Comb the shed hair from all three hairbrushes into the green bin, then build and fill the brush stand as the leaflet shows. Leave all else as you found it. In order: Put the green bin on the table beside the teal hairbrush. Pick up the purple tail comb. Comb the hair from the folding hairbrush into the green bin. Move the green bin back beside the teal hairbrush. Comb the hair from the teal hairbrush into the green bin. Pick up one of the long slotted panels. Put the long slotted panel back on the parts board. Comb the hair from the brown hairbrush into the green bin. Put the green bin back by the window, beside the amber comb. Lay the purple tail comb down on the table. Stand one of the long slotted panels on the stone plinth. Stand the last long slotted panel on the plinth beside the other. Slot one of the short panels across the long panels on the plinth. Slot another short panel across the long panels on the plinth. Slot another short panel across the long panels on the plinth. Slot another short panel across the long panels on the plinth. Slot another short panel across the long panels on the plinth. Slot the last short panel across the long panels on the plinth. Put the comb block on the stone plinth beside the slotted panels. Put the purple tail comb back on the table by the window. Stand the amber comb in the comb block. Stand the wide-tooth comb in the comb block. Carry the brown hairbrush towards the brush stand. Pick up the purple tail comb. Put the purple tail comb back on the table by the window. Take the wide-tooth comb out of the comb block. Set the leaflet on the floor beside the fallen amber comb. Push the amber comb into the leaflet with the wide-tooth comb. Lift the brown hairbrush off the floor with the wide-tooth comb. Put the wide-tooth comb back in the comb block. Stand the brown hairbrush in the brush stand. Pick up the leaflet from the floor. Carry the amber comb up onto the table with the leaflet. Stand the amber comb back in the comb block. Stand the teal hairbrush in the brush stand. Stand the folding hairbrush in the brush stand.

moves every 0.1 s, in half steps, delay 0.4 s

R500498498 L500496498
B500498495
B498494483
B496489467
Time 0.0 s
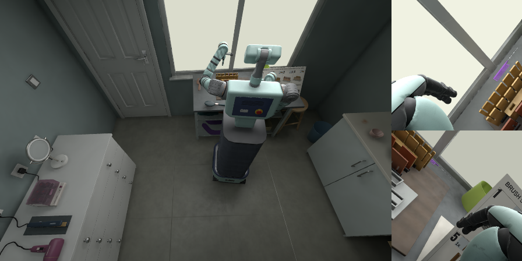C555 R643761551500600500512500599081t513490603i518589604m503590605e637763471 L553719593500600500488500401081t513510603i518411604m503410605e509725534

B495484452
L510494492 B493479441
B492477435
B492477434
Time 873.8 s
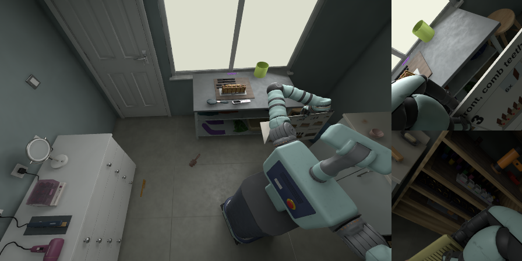C555 R747729230501600502593500463000t513533604i518544606m504546605e674664188 L682731433500598481502481402000t513465605i518454605m503455605e611672441

hold
hold
hold
hold
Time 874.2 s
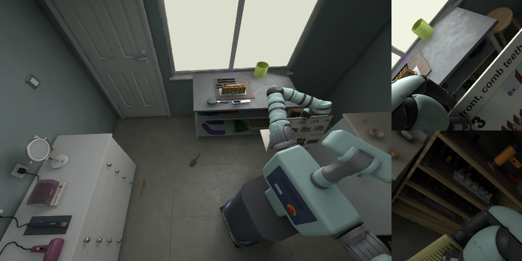C555 R746729227501600502593500463000t513533604i518544606m504546605e673664183 L680731430500598480502480402000t513465605i518454605m503455605e610672437

hold
hold
L497498503
R501494504500494500500 L487498507500494500500
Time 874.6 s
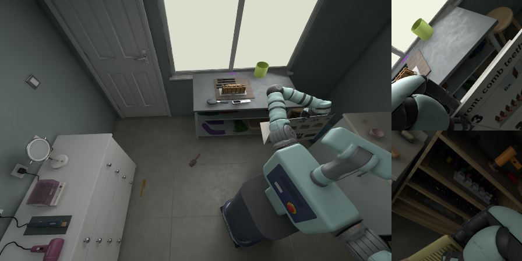C555 R746729227501600502593500463000t513533604i518544605m504546605e673664183 L681731430500598480502480402000t513465605i518454605m503455605e610672437

R506490508499488499500 L475496514500488500500
R513486515500478497500 L458496523500482500500
R519484521500470497500 L442500533500474500500
R523482525500464497500 L436500540500470500500
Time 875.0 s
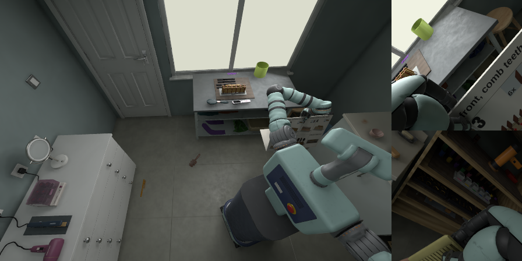C555 R746729227501600502593500463000t513533604i518544605m504546605e673664183 L681731430500598480502480402000t513465605i518454605m503455605e610672437

R526480528500462497500 L434500542500468500500
R526480528500464497500 L433502543500466500500
R526480528500464497500 L433502543500468500500
R527480526500462497500 L434500542500468500500
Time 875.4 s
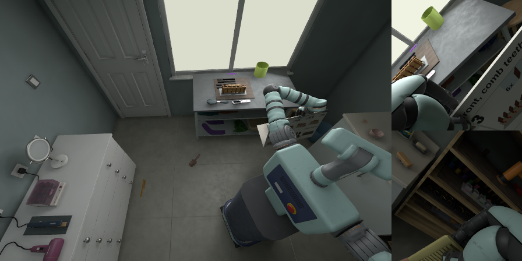C555 R749727231502600501598499478000t513533604i518544605m504546605e674665183 L673732435503598480516480403000t513465605i518454605m503455605e603670437

R524482527501462496500 L434500542500468500500
R516494521501464496500i500493498 L433500543500468500500
R506510517500464497500 L431500542500466500500
R490536510499464499500 L433500541500466500500
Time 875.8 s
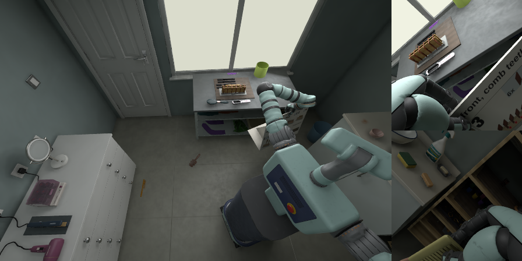C555 R756723237503600501600497506000t513533604i518544605m504546605e677668184 L658733445508598481539479410000t513465605i518454605m503455605e592665436

R473560505499466499500 L436500541501468501500
R465572499501466499500 L444504535501468501500
R460578498500466500500 L458510523500468500500
R460582498500466500500 L486520503500468500500t501485494m500505497
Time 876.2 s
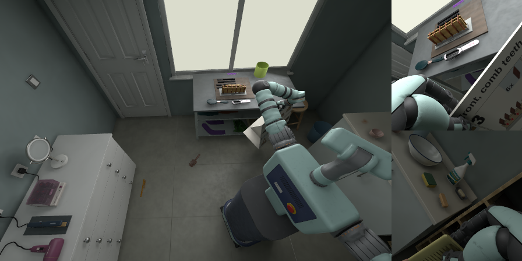C555 R760722242504600503594495534000t513533604i518544605m504546605e680671185 L644734455513598483560479423000t513465605i518454605m503455605e584659433

R460584498500466500500 L511530486500468503500
R460582498500466500500 L529536473500468503500
R460582498500466500500 L538540467500468500500
R460582498500466500500 L539540466500468500500
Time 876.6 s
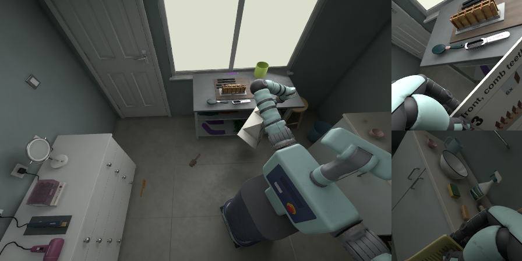C555 R753738243504600503582495557000t513533604i519544606m504546605e677676184 L633736463517598487577479440000t513465605i518454605m503455605e581656431

R458580498499464499500 L538540464500466500500
R458580498499464499500 L538540464501468499500
R459582499499466501500 L538540467501468499500
R460580498499466501500 L539540466500468500500
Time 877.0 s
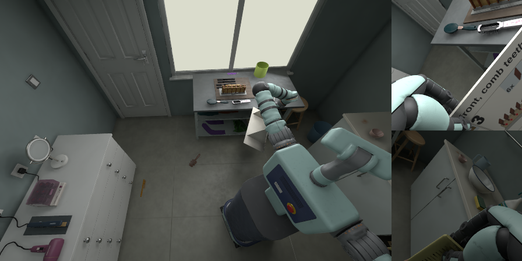C555 R745757243504600504564494576000t513533604i519544606m504546605e676685183 L638745458518598491590479461000t513465605i518454605m503454605e587665435

R460580498499466499500 L539540466500468500500
R462582499499466499500 L539540466500468500500
R462582499499466499500 L538540464500468500500
R459580499499466499500 L538540464500468500500
